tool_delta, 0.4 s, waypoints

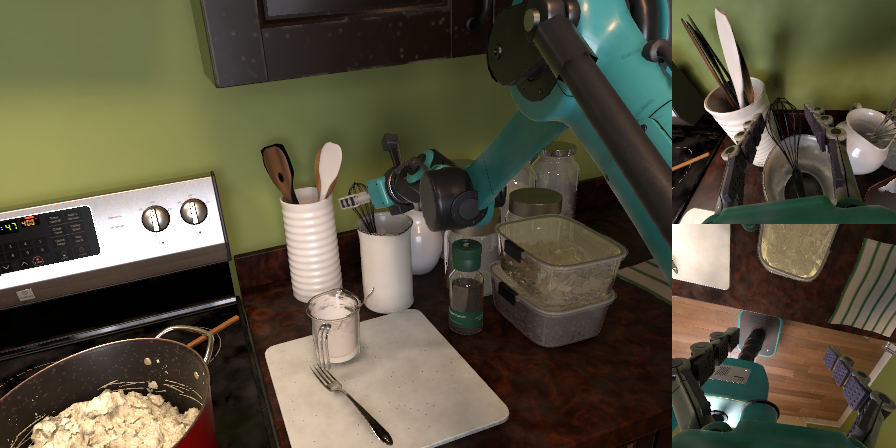R 420 212 584, 0 100 0, 95 0 30, 116. L 19 326 905, -43 38 82, 87 -9 49, 61. Camera 554, -4 39 92, 100 9 0

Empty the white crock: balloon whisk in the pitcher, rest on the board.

R500500500500500500500 L500500500500500499473
